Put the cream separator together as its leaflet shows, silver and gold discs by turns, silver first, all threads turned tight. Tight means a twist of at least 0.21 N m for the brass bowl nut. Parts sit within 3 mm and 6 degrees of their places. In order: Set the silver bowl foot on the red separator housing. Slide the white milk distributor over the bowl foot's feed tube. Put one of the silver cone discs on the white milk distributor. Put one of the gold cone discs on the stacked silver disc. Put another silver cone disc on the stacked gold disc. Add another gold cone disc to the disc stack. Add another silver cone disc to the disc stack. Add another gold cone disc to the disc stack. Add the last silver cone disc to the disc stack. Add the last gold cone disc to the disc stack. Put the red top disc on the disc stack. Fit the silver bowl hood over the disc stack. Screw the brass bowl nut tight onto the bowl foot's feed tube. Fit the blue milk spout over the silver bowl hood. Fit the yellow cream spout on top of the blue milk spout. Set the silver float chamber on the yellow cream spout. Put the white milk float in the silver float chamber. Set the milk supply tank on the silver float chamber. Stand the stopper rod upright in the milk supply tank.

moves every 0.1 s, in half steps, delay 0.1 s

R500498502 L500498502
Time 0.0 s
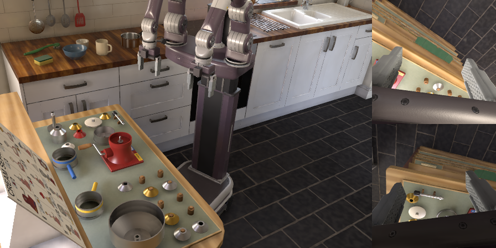C532 R466691674500600501583500443094e482575707 L525679605500600499583500444094e553574647

R500494502 L500492502
R502480502e500482500 L502480502e500482500
R503464503e500464500 L502464502e500464500
R501452504e500454502 L501452504e500454502
R500448502e504454507 L501446504e503454505
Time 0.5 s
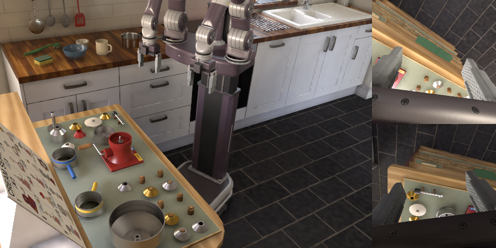C532 R466686674500600501583500443094e483571707 L525673605500600499583500444094e553570648

R500450502e503456505 L500450502e503456503
R502456502e500458500 L502458502e500460500
R502468502e496462493 L502468502e497462495
R500484502e494476489 L500482502e496474493
hold
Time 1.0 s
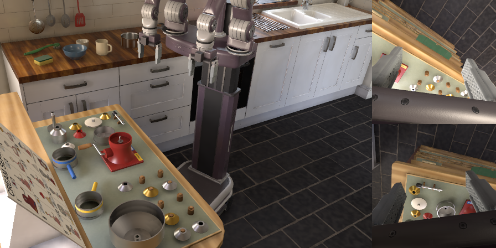C532 R466675674500600501583500443094e483559708 L525662605500600499583500444094e554559648

L500500502
hold
hold
hold
B503500505
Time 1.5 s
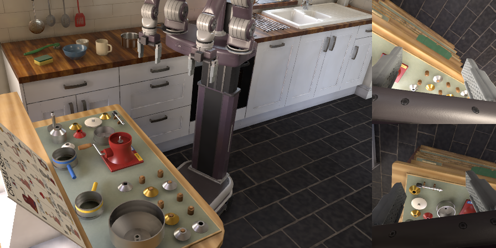C532 R466675675500600501582500443094e482558707 L525662605500600499583500444094e553558647

B508500516
B515500528
B521501540
B527501550
B532502559
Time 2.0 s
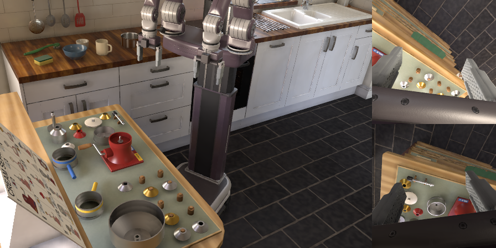C532 R467675662500600500588500452094e480558698 L532662598500600499588500452094e555558644

B535502566
B538503572
B540503577
B541503578
B541503577
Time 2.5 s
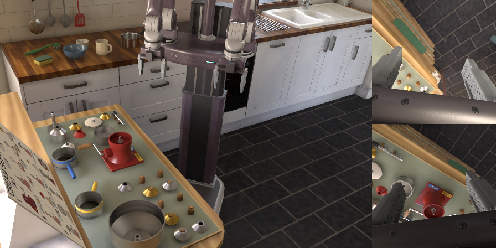C532 R474675626500600501597500476094e478558665 L554662581500600499597500476094e564558632

B540503575
B538503571
B535502566
B531502559
B525501549
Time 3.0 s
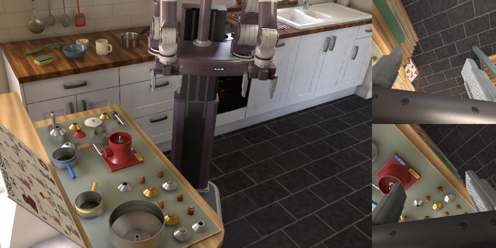C532 R492675592500600501600500503094e485558631 L581662571500600499600500503094e577558623

B520501538
B514500526
B508500514
hold
hold
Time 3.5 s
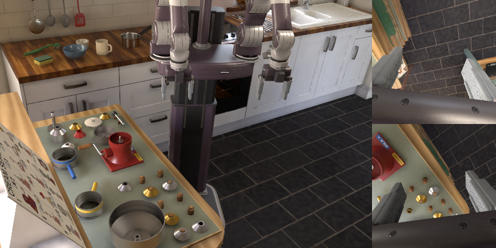C532 R501675581500600501599500513094e491558617 L592662569500600499599500513094e584557620

hold
hold
hold
R461500510500502500460
R418502526500506500460
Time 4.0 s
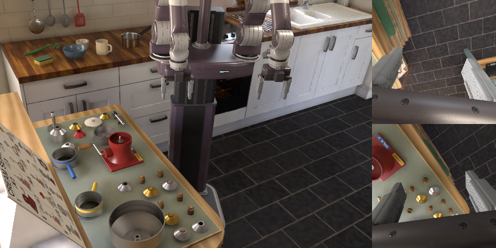C532 R500675581500600501599500513094e491558616 L592662569500600499599500513094e584558619

R390506538500508500460
R376510541498510502484
R370514543498514502500
R372518542500514502500
R374520540501516504500
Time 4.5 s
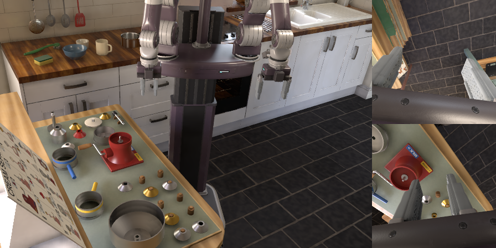C532 R470678591502600500600498503040e479558620 L591662569500600499599500513094e584558619

R374524542501518504500
R374528542501518504500
R374528544501518504500
R372530544501520506500
R374534544501520506500
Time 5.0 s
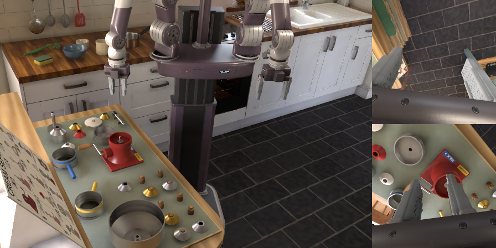C532 R437685601502600499599498487040e460563619 L591662569500600499599500513094e584558619

R376536541501520504500
R378536541501520504500
R378538541503518503500
R380540540503518503500
R378542541501518504500
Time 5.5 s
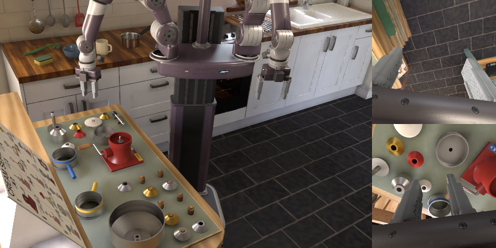C532 R404696611502600500595499470040e437575623 L591662569500600499599500513094e584558619

R380542542501516504500
R382544540500516502500
R386544539500514502500
R393544536501510504500
R407538533501508504500
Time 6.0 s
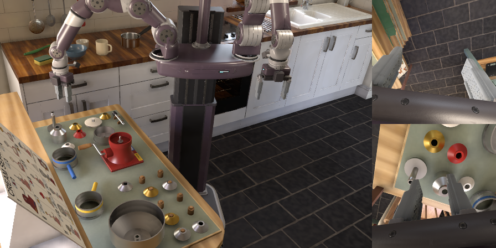C532 R373708621502600500590498457040e417595629 L591662569500600499599500513094e584558619

R428530526501506504500
R449520517501504504500
R473510510
hold
hold
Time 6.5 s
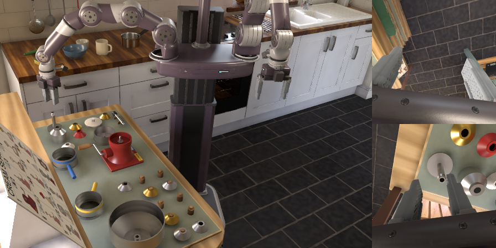C532 R359715626501600500589499454040e410610633 L591662569500600499599500513094e584558619

hold
hold
hold
R500496502
hold
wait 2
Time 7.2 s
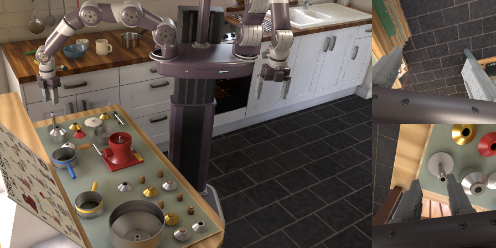C532 R358714626500600500589500454040e410610633 L591662569500600499599500513094e584558619

R505522487498502500500
R509548474
R511558475
R507552484
R505550493
